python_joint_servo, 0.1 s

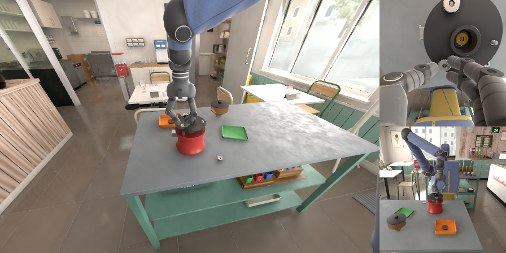R joints 147 19 -127 118 -53 40 -78, 621 -39 1037, 0 0 -100, -14 -99 0, 14, tips 0 -19 176, 15 17 178, -15 17 178. Torso joints 502. Camera 143 -14 1335, 82 -10 -57, -12 -99 0
arm.servo_j([2.562, 0.338, -2.217, 2.051, -0.922, 0.706, -1.356])
arm.gripper.move(0.014)
arm.move_thumb(0.000, -0.019, 0.176)
arm.move_index(0.015, 0.017, 0.178)
arm.move_middle(-0.015, 0.017, 0.178)
torso.move(0.502)

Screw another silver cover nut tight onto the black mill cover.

arm.servo_j([2.588, 0.321, -2.251, 2.054, -0.876, 0.717, -1.762])
